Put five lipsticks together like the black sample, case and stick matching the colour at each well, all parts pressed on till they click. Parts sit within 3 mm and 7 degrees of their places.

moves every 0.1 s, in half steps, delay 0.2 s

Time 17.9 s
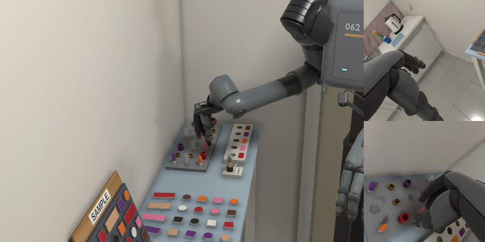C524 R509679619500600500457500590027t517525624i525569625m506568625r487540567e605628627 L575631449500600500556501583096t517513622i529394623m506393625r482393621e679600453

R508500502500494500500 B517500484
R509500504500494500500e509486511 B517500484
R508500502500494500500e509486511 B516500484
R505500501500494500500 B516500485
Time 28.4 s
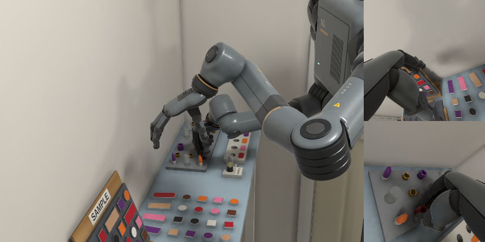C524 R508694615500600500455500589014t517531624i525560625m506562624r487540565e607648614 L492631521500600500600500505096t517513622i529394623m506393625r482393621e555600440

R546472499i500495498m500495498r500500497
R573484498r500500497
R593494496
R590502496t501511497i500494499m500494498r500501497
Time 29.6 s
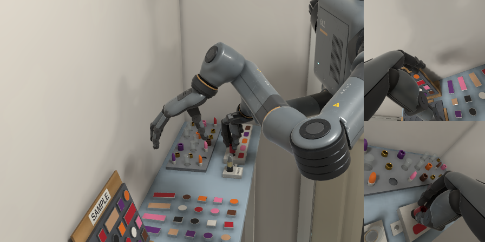C524 R532687615500600500455500589013t517531624i525560625m506562625r486542557e630641616 L492631521500600500600500505096t517513622i529394623m506393625r482393621e555600440

R499518503
R498514501
R500510500
R500508500
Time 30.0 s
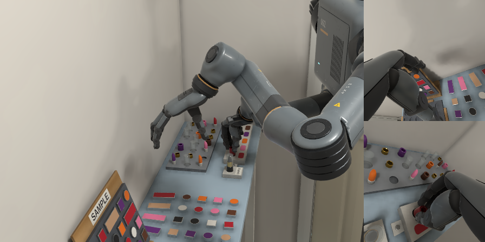C524 R532690615500600500455500589013t517531624i525560625m506562625r486543556e630641616 L492631521500600500600500505096t517513622i529394623m506393625r482393621e555600440

R500506500t502509497i500496498
hold
hold
hold
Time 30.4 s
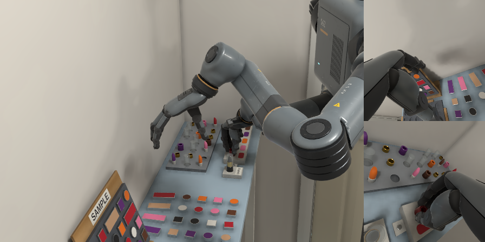C524 R532692615500600500455500589013t517531624i525560625m506562625r486543556e630641616 L492631521500600500600500505096t517513622i529394623m506393625r482393621e555600440

R500506500t500507498i500497499m500497498
R502510499t500502500i500499500m500499500
R500508500t500499500i500501500m500501500
R500504500t500499500i500501500m500501500
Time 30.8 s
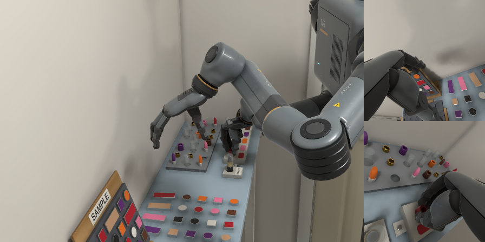C524 R532692615500600500455500589013t518532623i525560625m506562625r486543556e630641616 L492631521500600500600500505096t517513622i529394623m506393625r482393621e555600440

R500502500t500498500i500502500m500502500
Rt500498500i500502500m500503500
Rt500495500i501506500m500505500r500499502
R500496500t500497500r500499505
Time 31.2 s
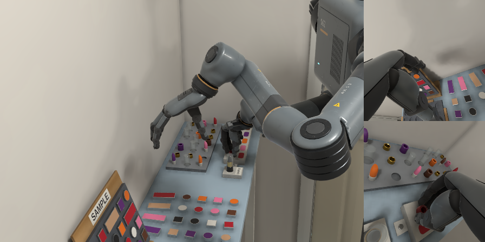C524 R532694615500600500455500589017t517529623i525562625m506564625r486543556e630641616 L492631521500600500600500505096t517513622i529394623m506393625r482393621e555600440

R500482500t500498500r500499505
R497466502r500499506
R478462510i500501500r500499505
R454468520r500499504e455518510
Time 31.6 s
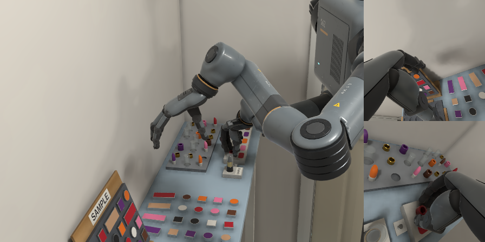C524 R532692615500600500455500589026t517526623i525568625m506568625r487541561e630641616 L492631521500600500600500505096t517513622i529394623m506393625r482393621e555600440

R428476531e429524514
R408482540t500499500r500500501e412524512
R400488543e405518512
R402496542e406512514
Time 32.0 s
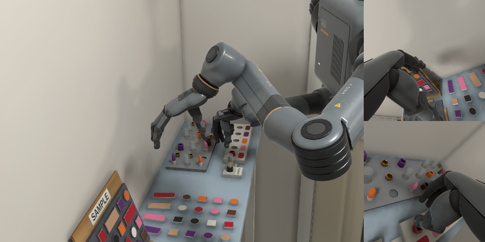C524 R523685619500600500455500589027t517526623i525569625m506569625r487540566e621644617 L492631521499600500600501505096t517513622i529394623m506393625r482393621e555600440

R404500543e409506514
R409502542e413500514
R425504535e432496510
R449504523e453494507
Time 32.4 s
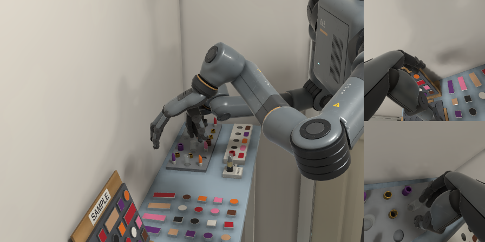C524 R503684627501600500455501589027t517525623i525569625m506569625r487540566e600647619 L492631521500600500600500505096t517513622i529394623m506393625r482393621e555600440

R474502511
hold
hold
hold
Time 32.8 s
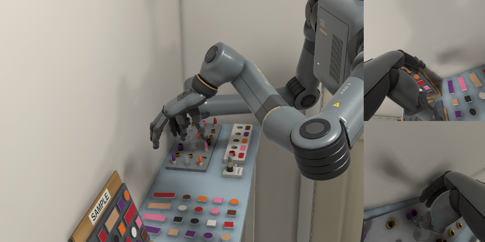C524 R488685633501600500455501589027t517525623i525569625m506569625r487540566e589646621 L492631521500600500600500505096t517513622i529394623m506393625r482393621e555600440

hold
hold
R500518500
R500536500
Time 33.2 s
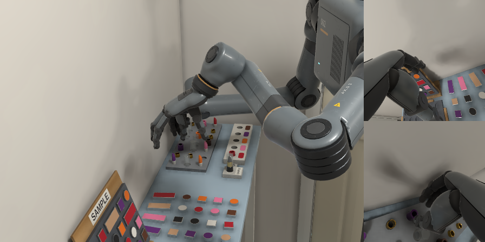C524 R489685633500600500455500589027t517525623i525569625m506569625r487540566e589646621 L492631521500600500600500505096t517513622i529394623m506393625r482393621e555600440

R502540499
R502534499t500503500i500497500m500497500
R500522500t500505500i499495500m500495500
R500510500i499495500m500495500
